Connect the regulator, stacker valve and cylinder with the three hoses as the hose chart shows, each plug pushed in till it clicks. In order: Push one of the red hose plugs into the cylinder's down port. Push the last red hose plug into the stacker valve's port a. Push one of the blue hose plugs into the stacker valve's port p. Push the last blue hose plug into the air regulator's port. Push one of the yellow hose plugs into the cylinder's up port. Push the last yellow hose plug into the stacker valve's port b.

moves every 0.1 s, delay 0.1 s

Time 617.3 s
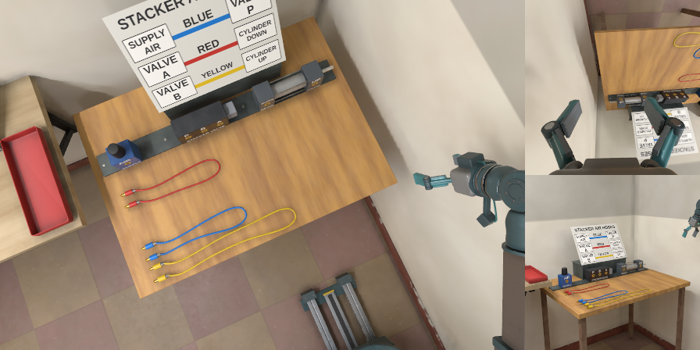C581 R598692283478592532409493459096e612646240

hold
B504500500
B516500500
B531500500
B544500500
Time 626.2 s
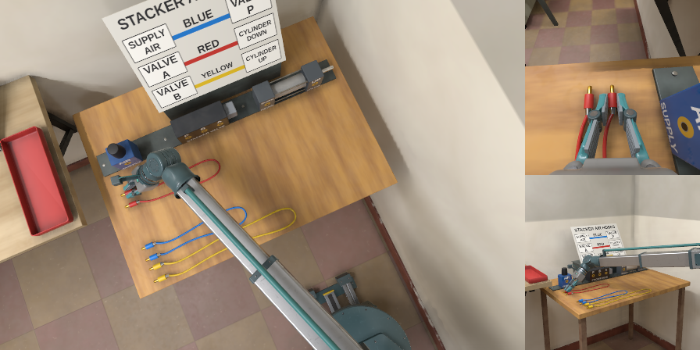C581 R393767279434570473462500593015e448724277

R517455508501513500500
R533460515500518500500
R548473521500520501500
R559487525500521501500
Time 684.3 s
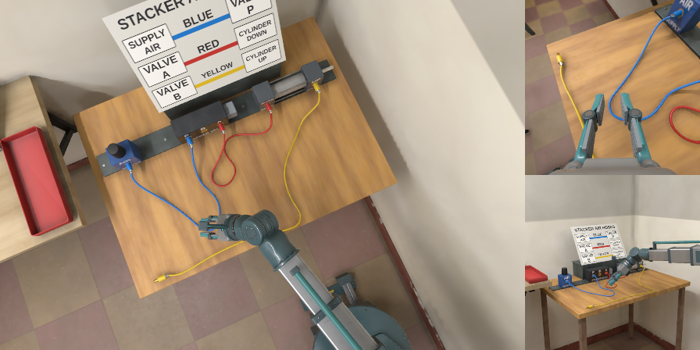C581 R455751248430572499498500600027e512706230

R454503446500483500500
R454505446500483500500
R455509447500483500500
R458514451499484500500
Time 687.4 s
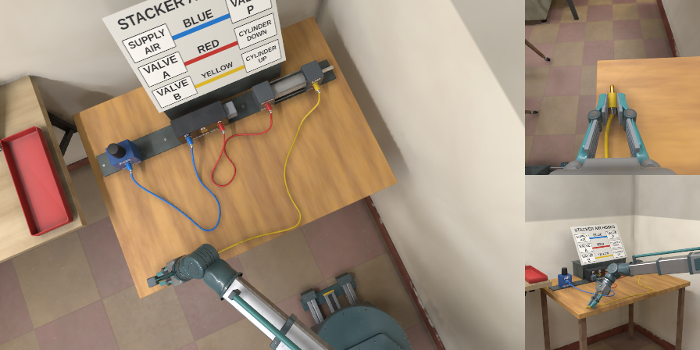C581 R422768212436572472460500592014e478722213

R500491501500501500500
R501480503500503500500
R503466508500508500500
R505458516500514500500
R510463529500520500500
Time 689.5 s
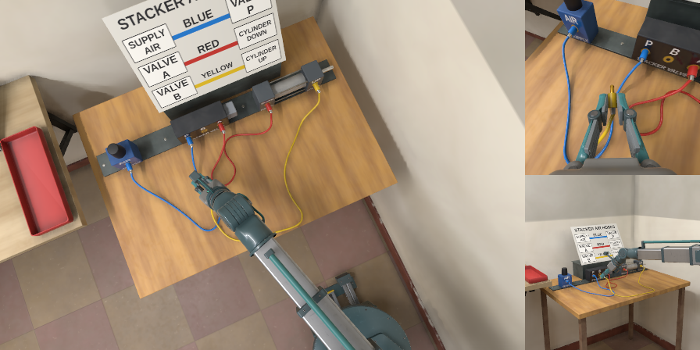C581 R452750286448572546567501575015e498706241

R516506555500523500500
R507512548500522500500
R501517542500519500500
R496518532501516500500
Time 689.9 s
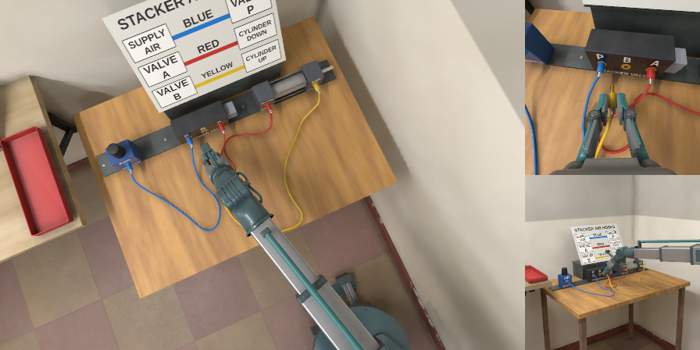C581 R459752305462572558584501554015e496708253

R495516522501512500500
R496510512
hold
hold
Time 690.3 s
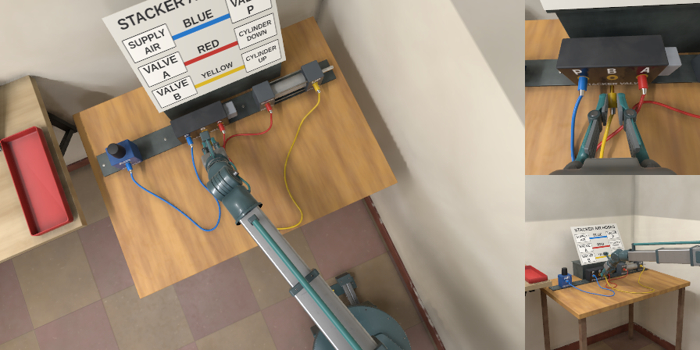C581 R457757314471571564591500541015e489713259

hold
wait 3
R499500501
R498500503
R498500505
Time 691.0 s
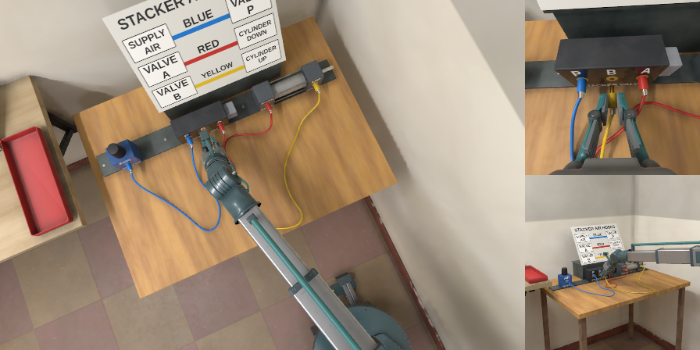C581 R457757315472571564592500540015e489713259

R498500506
R498500506
R497499506
R497499507
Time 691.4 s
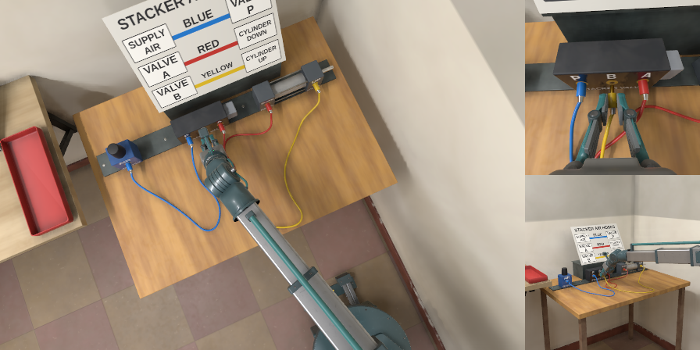C581 R456757317472571564592500540015e488713261

R497500507
R497500507
R497500506
R497500506
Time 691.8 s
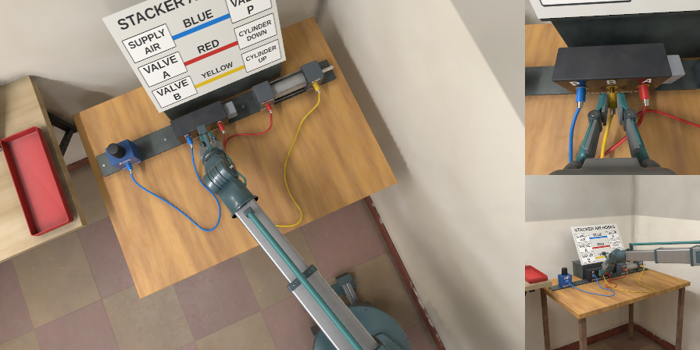C581 R455757319472571564592500540015e487713263

R496500507500500500500
R496500508
R496500508
R496500509
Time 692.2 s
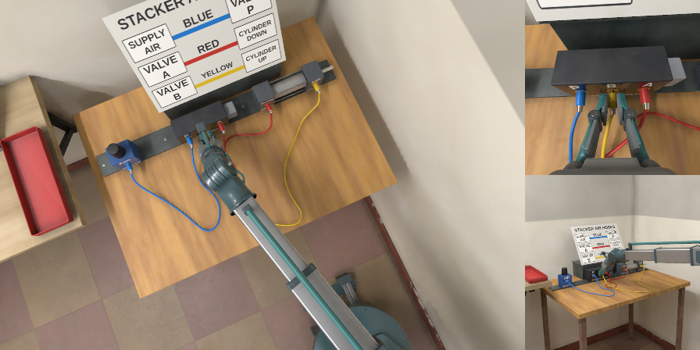C581 R455757320472572564592500540015e486713264

R495501510
R495501511
hold
hold
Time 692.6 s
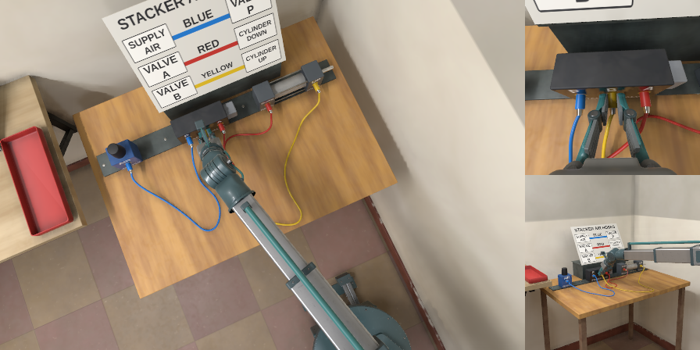C581 R454757321473573563592500540015e485713266

R499500502
R501500498
R501500497
hold
hold
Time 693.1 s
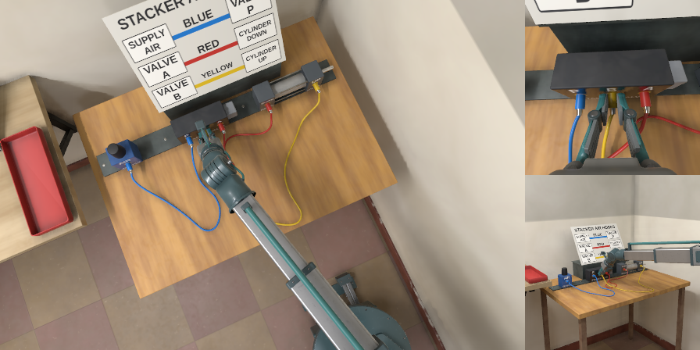C581 R454757321472572564592500540015e486713265

R501500498500500500514
R500500499500500500512
hold
R500499499
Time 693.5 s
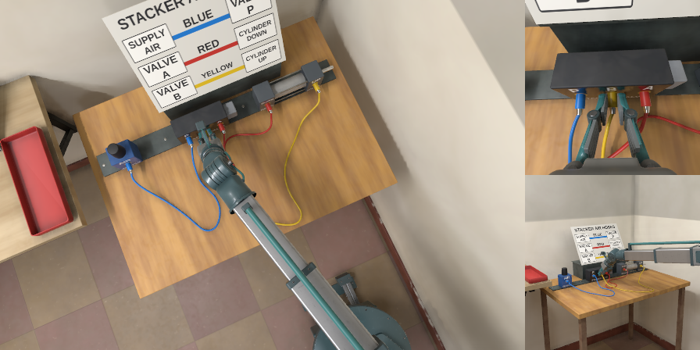C581 R454757321472571564592500540020e486713265

R503494495
R506486488
R510475478
R513467469
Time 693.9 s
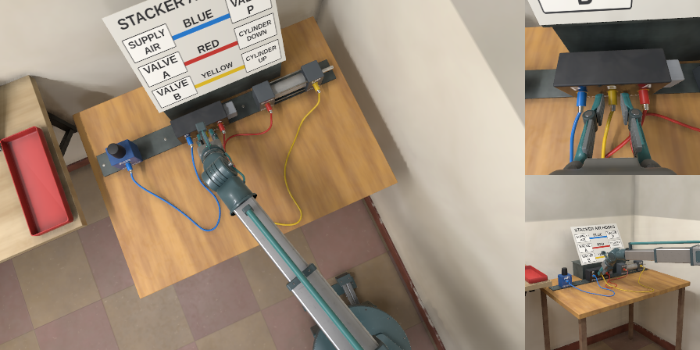C581 R455755319472571564592500540027e487712264

R517461461
R519458457
R521458453
R520459453
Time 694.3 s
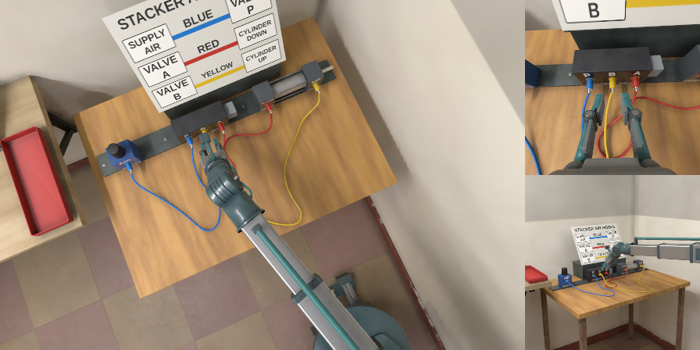C581 R460743308472571564592500540027e492701252

R520462455
R518466460
R514473468
R510481477
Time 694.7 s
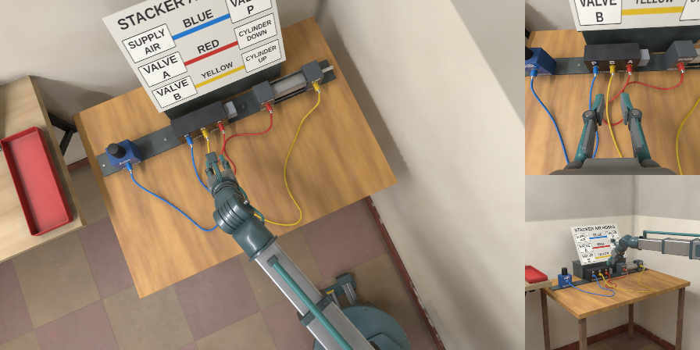C581 R467730292472571564592500540027e499689237

R505489487
hold
hold
hold
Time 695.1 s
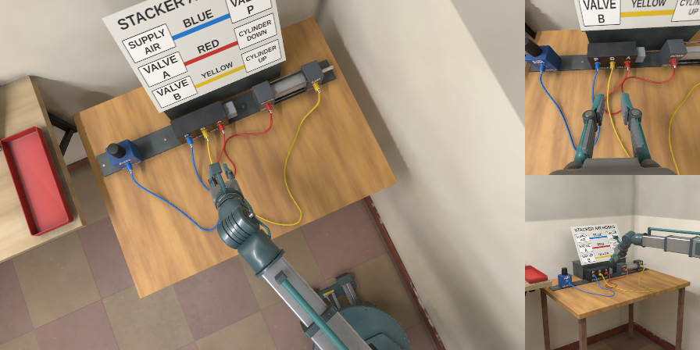C581 R469725286472571564592500540027e502685231

hold
hold
hold
hold
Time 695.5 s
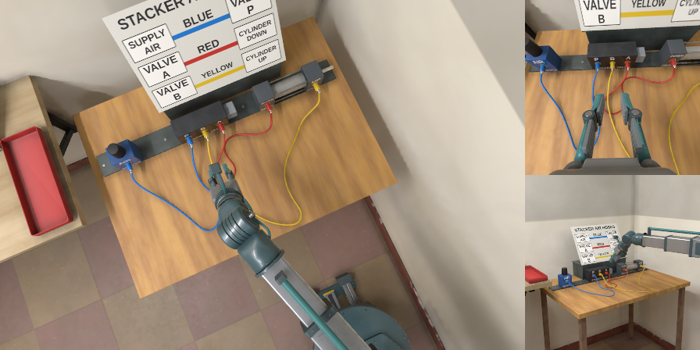C581 R469725286472571564592500540027e502685231

hold
hold
hold
hold
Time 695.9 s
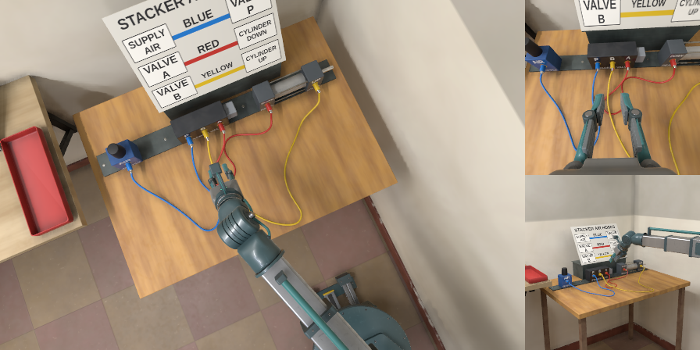C581 R469725286472571564592500540027e502685231

done
